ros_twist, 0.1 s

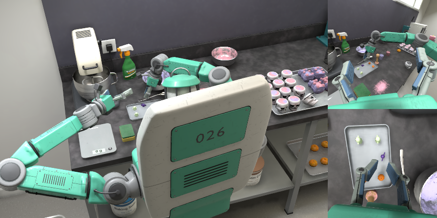R 685 -54 89, 14 35 -93, 92 -38 0, 22. L 396 147 365, 59 -80 -7, -74 -58 36, 116. Base. Camera -919 416 1322, 74 -26 -63, -36 -93 -4

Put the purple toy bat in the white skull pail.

right_twist: {linear: {x: 0.003, y: 0.005, z: -0.070}, angular: {x: -0.16, y: 0.11, z: 0.52}}
right_gripper: {position: 0.022}
left_twist: {linear: {x: 0.000, y: 0.000, z: 0.000}, angular: {x: 0.00, y: 0.00, z: 0.00}}
left_gripper: {position: 0.116}
cmd_vel: {linear: {x: 0.000, y: 0.000}, angular: {z: 0.00}}
